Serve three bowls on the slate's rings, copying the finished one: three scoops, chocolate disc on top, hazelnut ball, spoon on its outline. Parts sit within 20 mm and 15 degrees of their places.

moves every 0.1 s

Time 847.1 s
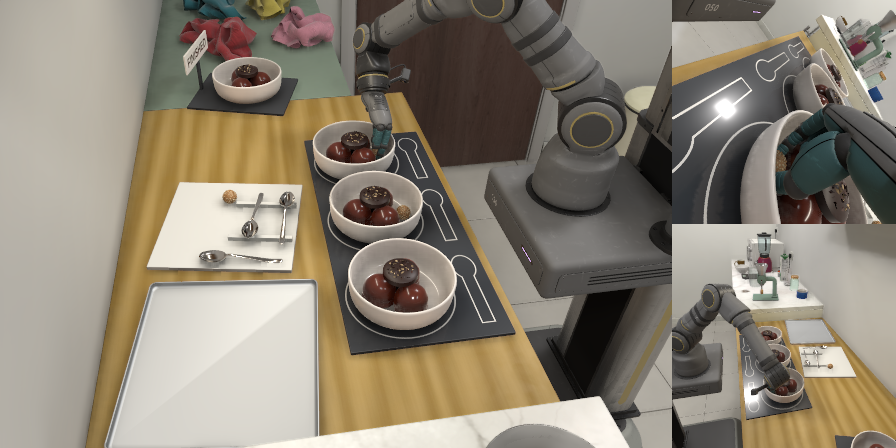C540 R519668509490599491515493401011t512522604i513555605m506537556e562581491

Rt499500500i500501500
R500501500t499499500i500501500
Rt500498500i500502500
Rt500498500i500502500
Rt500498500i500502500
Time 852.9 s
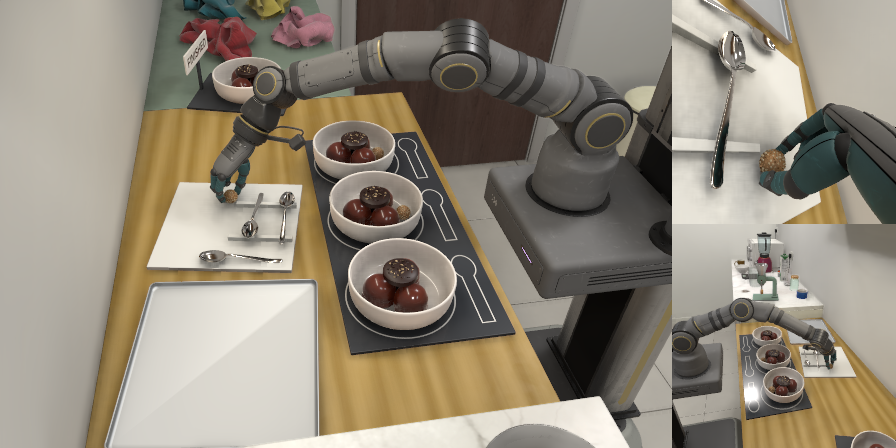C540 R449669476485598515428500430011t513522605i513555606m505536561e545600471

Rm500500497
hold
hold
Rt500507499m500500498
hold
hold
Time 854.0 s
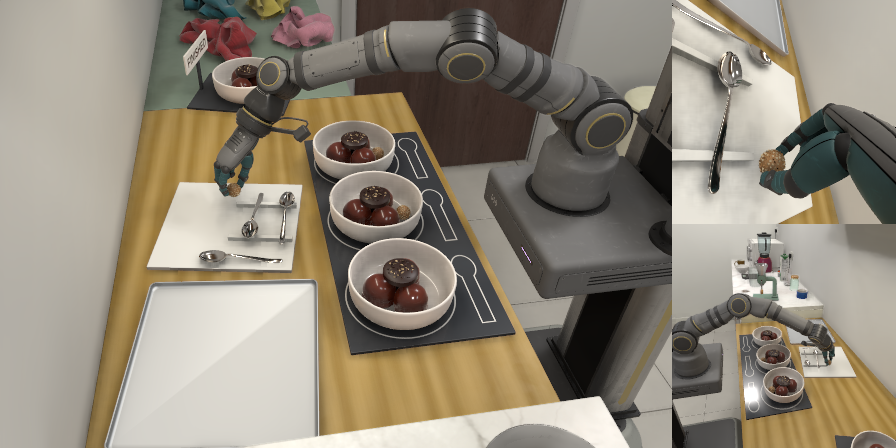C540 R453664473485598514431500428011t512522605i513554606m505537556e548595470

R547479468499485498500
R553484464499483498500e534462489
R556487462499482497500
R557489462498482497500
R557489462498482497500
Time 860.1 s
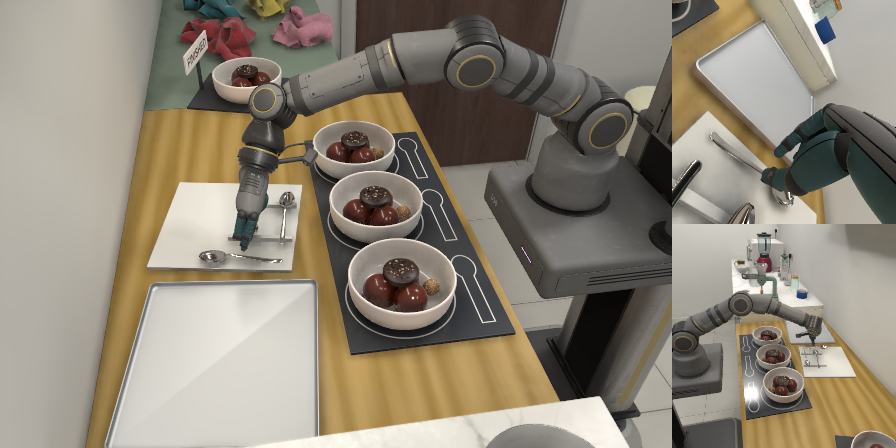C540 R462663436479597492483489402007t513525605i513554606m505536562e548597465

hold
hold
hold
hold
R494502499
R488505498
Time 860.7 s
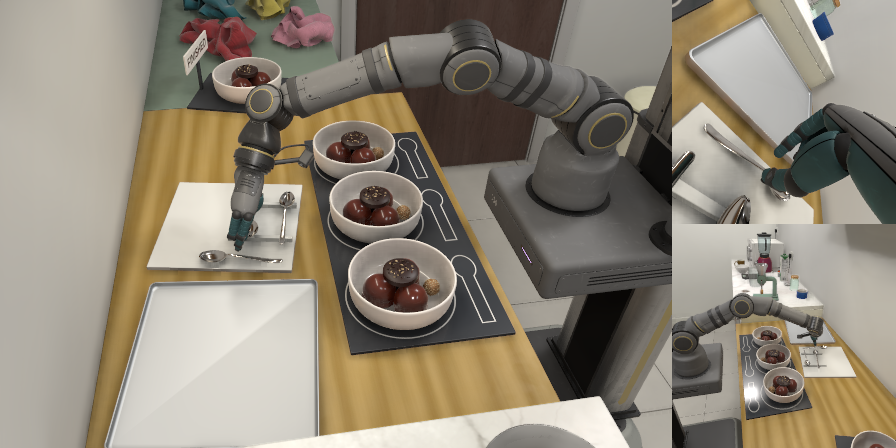C540 R459663436477597492482488402008t513525604i513554606m505536562e547599465

R484510498
R485513498
R489514498
R494513499
R498509500
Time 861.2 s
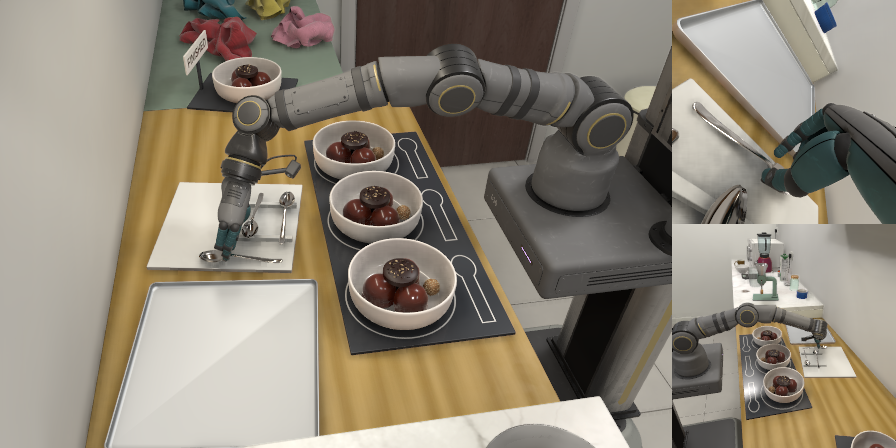C540 R454668436477597492482488402008t513525604i513554606m505536562e543609466

hold
hold
Rt500503500i500496500
Rt500505500i500494500
Rt500505500i500493500
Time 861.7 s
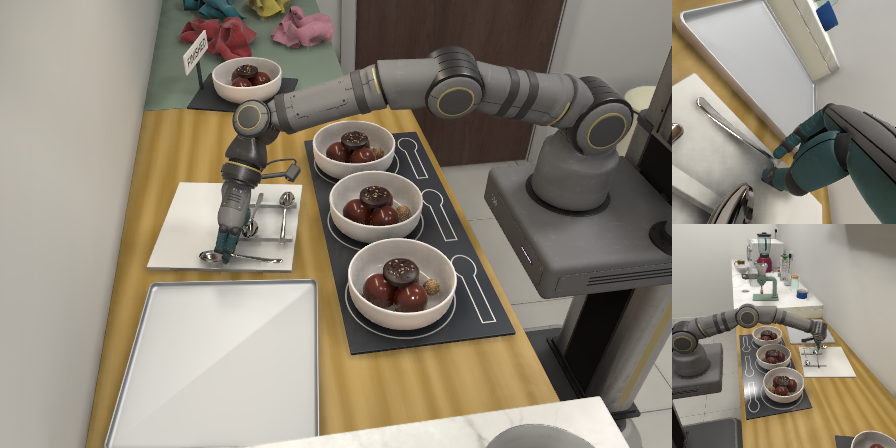C540 R454670436477597492482488402006t513526604i513552606m505536562e542609466

Rt500505500
Rt500502500i500496499
Rt500502500m500500499
Rt500502500i500500499m500500501
hold
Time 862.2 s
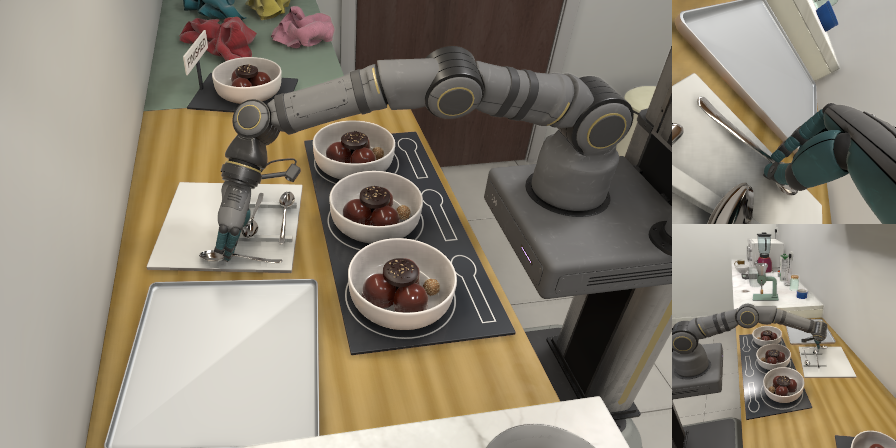C540 R454669436477597492482488402000t513530605i514546605m505536562e542609466

Rt500503500m500500501
hold
Ri500498500
Rt500502499
Rt500501499
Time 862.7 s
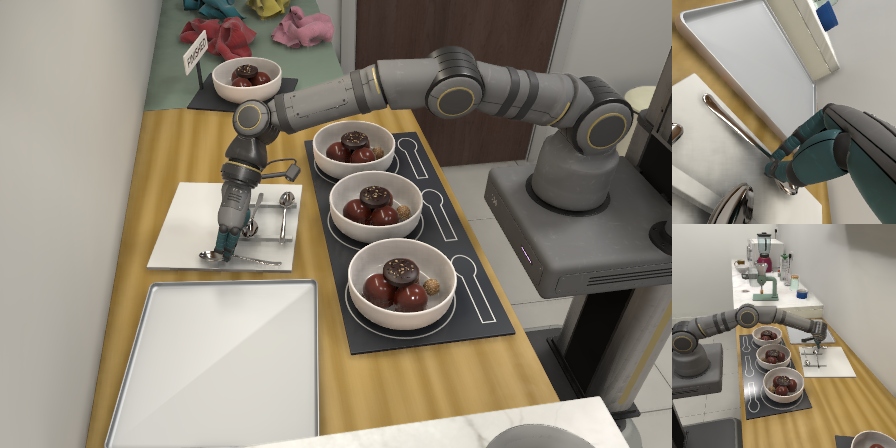C540 R454669436477597492482488402000t513532605i513547606m505536563e542609466

R500495500
R500488500
R503477500500501500500
R509467499500503500500e513470493
R519462497500507501500e525450488
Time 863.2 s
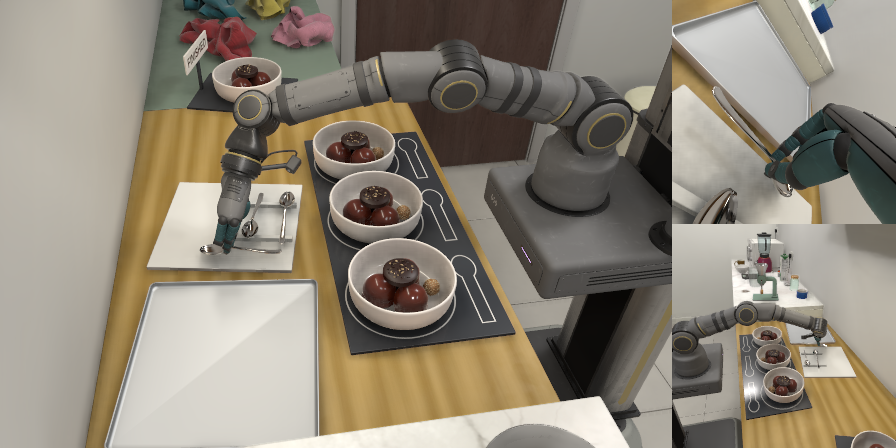C540 R454665435477597492482488402000t513532604i513547606m505536563e544605466

R532465495500513503500t500502500e540434485
R545472493501518503500
R554481492501521504500
R560488492501523503500t500502499
R562494492502523503500
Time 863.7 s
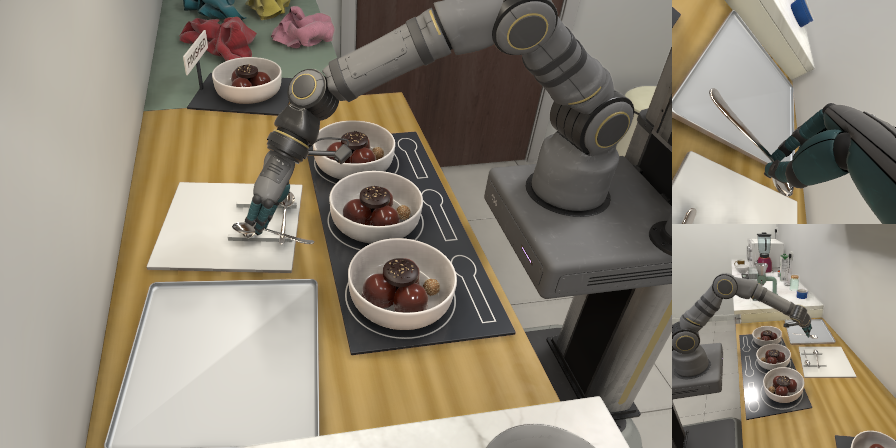C540 R471652432471596499459486410000t513532605i513547606m505536563e564578461

R563497492502523502500t500502499
R563499492503523502500
R557499494503521502500
R546500496502517502500
R534500498502513502500i500498499
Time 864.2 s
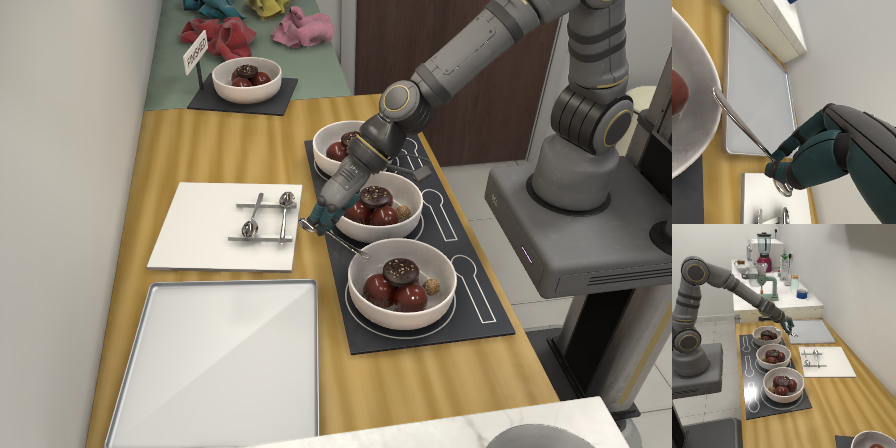C540 R495651429468594511434486426000t513532604i513547606m505536563e587566465

R527501498502510501500e523495504
R525501498501509501500e520496502
R530500497501511501500i500498500
R540499496502516501500
R552499495503520501500
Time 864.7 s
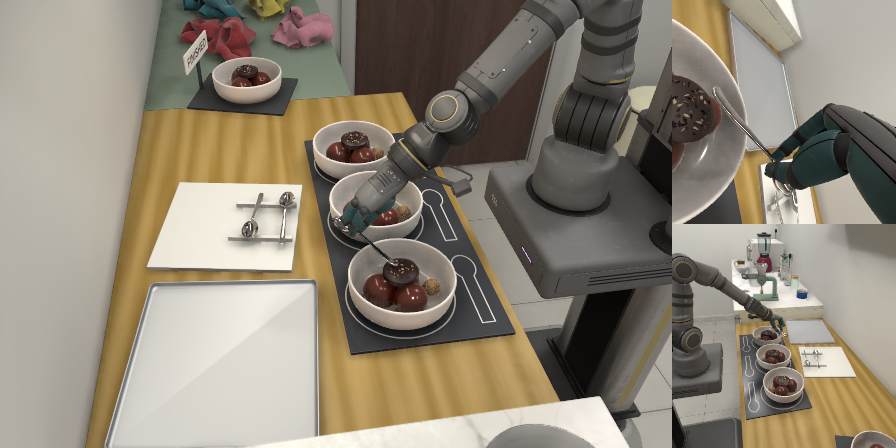C540 R506650428468593517424486436000t513532604i513547606m505536563e596563469

R559499495504522501500
R562499496504522501500
R562499497504523502500
R561502497504523502500
R559506496505523501500
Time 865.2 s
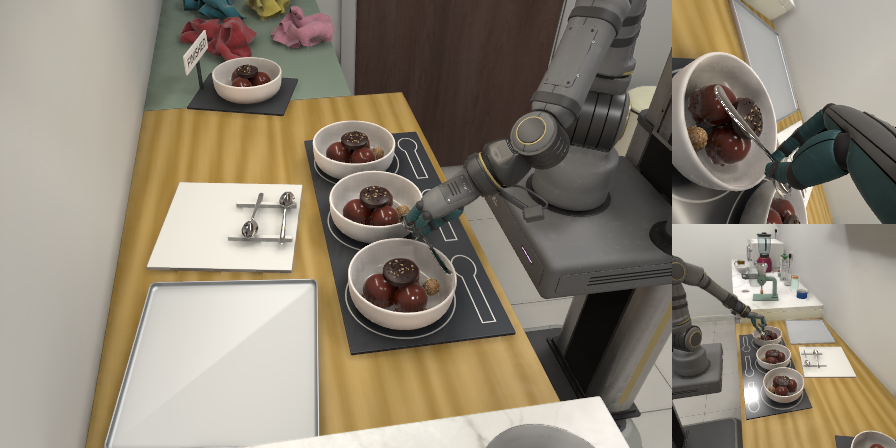C540 R530650426473592530409486462000t513532604i513547606m505536563e603562475

R555512496504522501500t500503500
R548519497504520500500
R538527498503516500500
R525532498502511500500
R515534499t501502499
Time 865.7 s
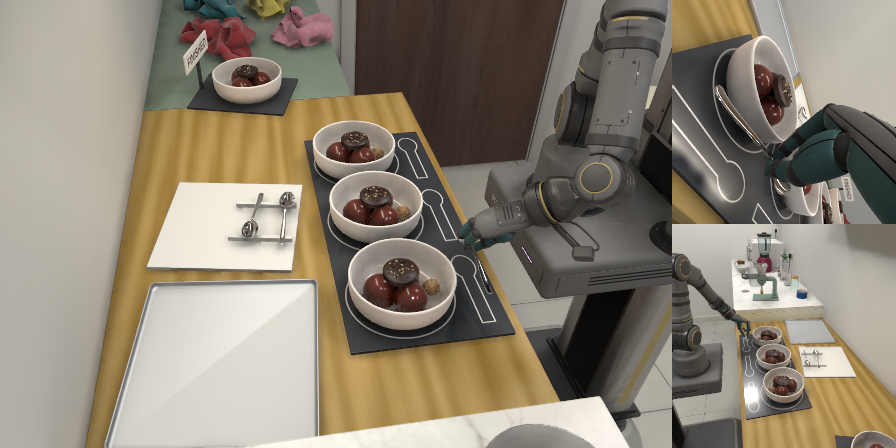C540 R552658425482589542402486489000t512532605i513547606m505536563e602563464

R507532499
R502527500i501498499
R500522500
R499515501t500502499i501498498
hold
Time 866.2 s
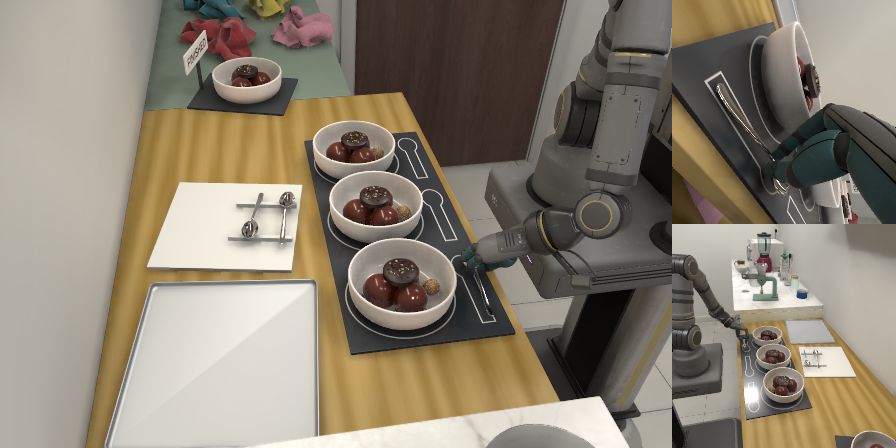C540 R554669424483589543401486491000t513532605i514547606m505536563e600566453

hold
Ri499500499
Ri499500500m500500499
Rm500500498
Rt500501500
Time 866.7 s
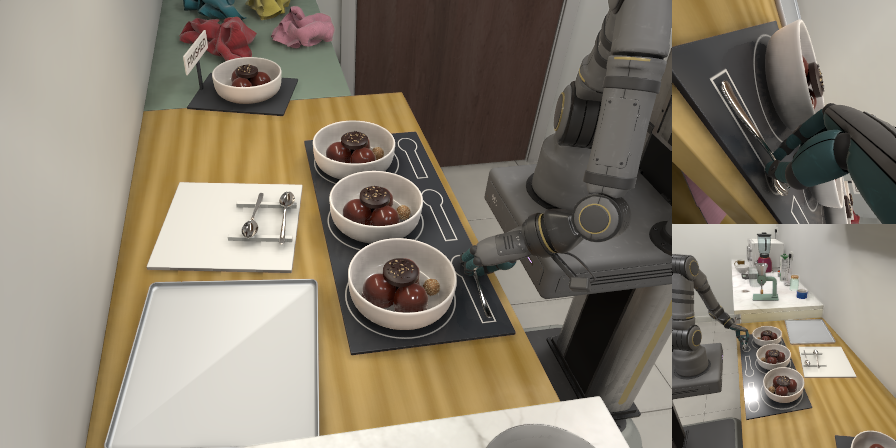C540 R554670425483589542401486491000t513532604i513548605m505536562e599566453

Ri500499500m500499500
Rt500499500i500500499m500500501
Rt500499500i500501500
Rt500498500i500502500
Rt500498500i500502500
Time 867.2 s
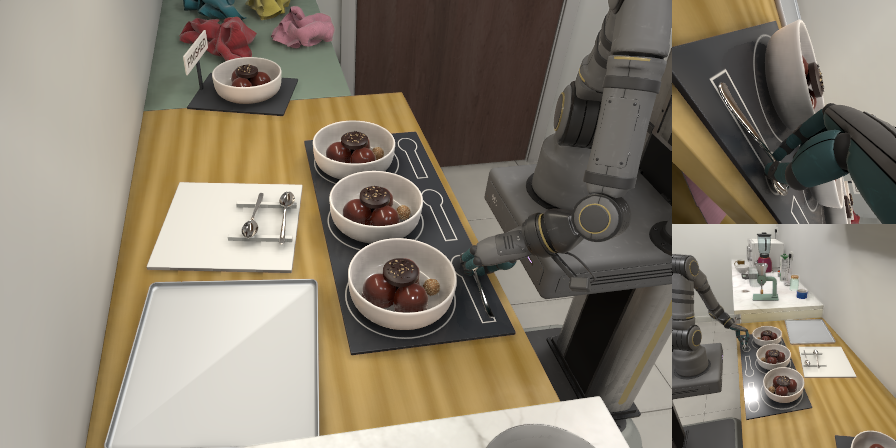C540 R554670425483589542401486491000t513531604i514548605m505536562e599566453

Rt500497500
Rt500497500
Rt500497500i499502501
hold
hold
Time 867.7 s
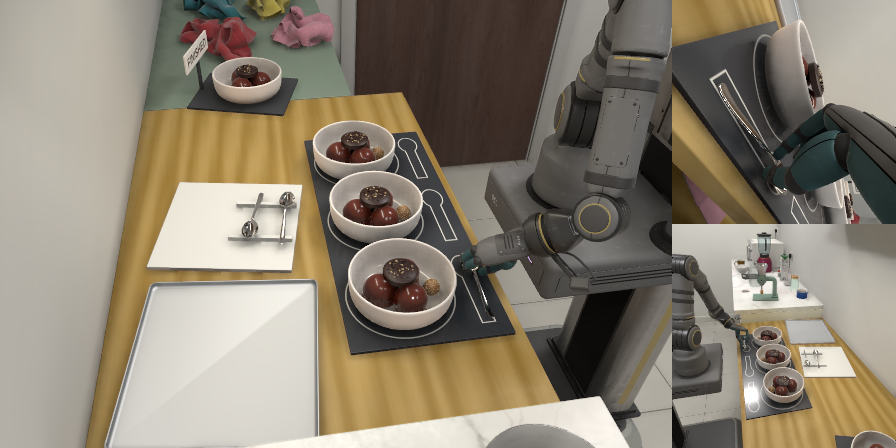C540 R554670425483589542401486491004t513527604i513551605m505536562e599566453

R500492500
R499482501
R496469502
R490460504498501500500t500498500i500502500
R475458509492502499500
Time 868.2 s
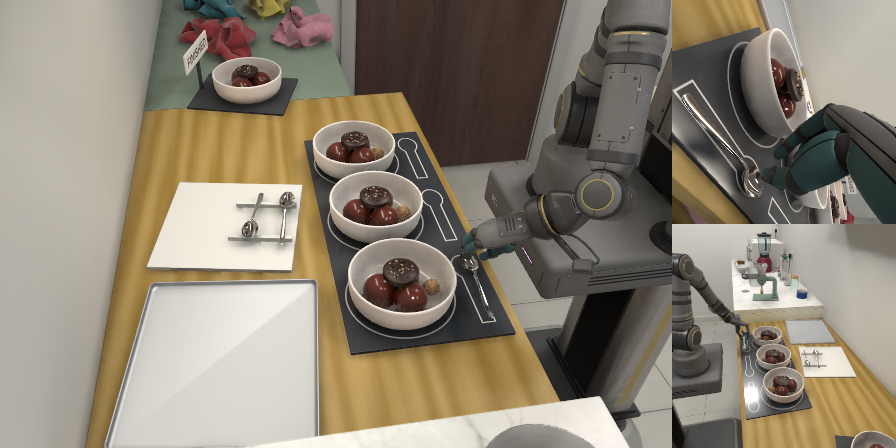C540 R553662425483589542401486491005t513527604i513552605m505536562e601564461

R459462515486503499500
R445473521482503499500
R438483524480503499500
R435492527479503500500
R434497529478504500500
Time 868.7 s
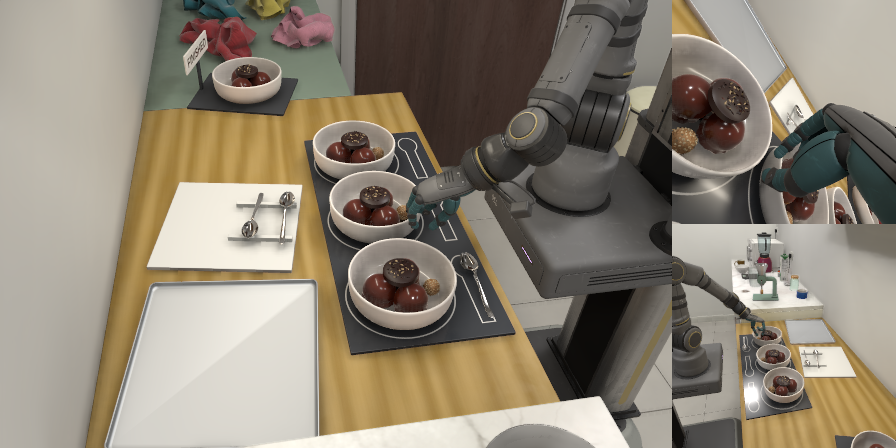C540 R532651432487597520401487499007t512525604i513553605m505536563e603562475

R435500531478504501500
R435502533478504501500
R437503536477503501500
R438504538477503501500
R439504540477504502500
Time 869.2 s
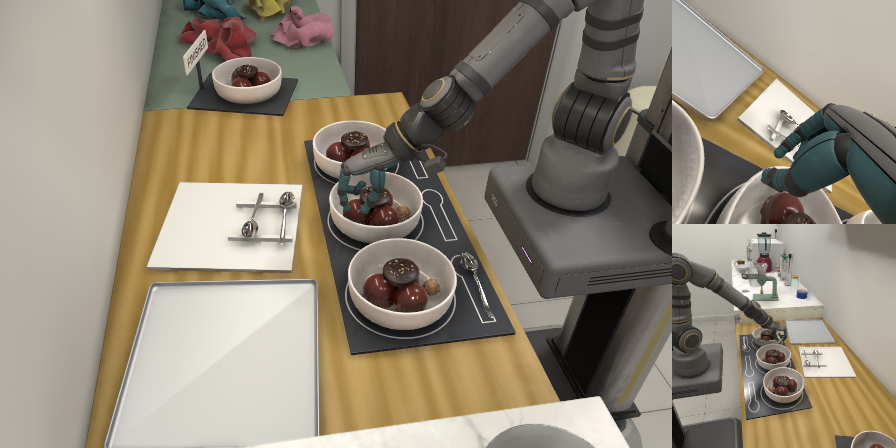C540 R504652446486598486401487509007t512525604i513553605m505536563e597563472

R440505541478504502500
R443508542478504502500
R447512540479503502500
R460519531484503502500
R474523520
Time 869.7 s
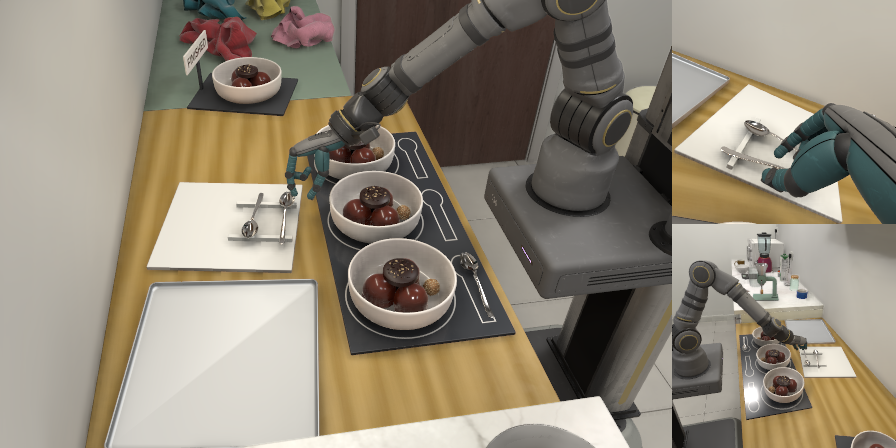C540 R483657460482590461402488517007t512525604i513553605m505536563e578569463

R487519510
hold
hold
hold
hold
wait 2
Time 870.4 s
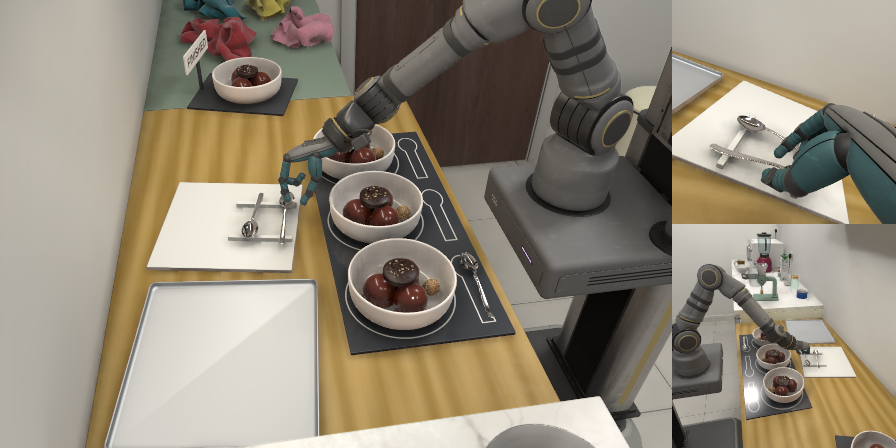C540 R481661462481589459402488518007t512525604i513553605m505536563e572573461

R500500499
hold
hold
R500500500
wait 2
R495503505499500500500
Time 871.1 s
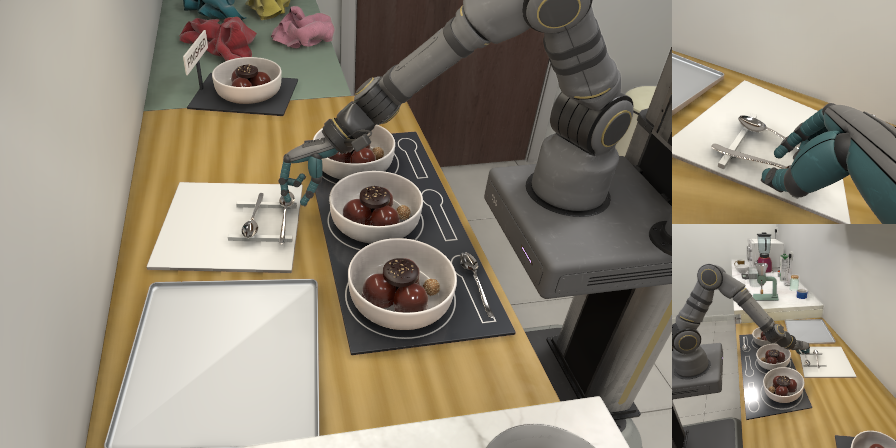C540 R481661461481589459402488518007t512525604i513553605m505536563e572573461

R490506508
R486511511
R486514510
R490516507
R495514504
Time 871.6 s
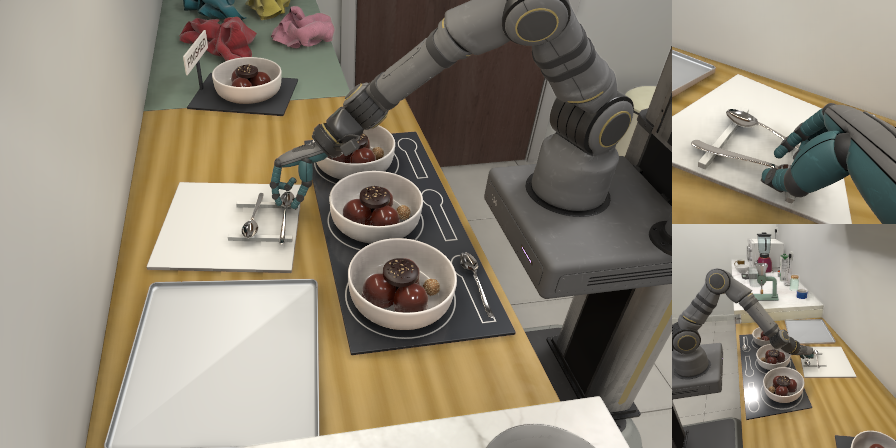C540 R476666465482589459402488518007t512525604i513553605m505536563e566577460

R498509502500500501500
hold
hold
Rt500503500i500497500
Rt500505500i500495500
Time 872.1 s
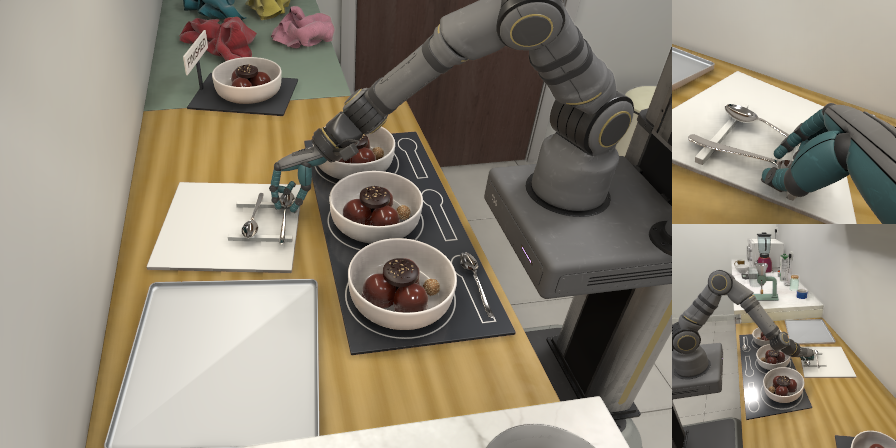C540 R476668465481589459402487518005t513526604i513552606m505536562e565578460

Rt500505500i500495500
Rt500505500i500496500
Rt500502499i500497499m500500499
Rt500502499i500497499
hold
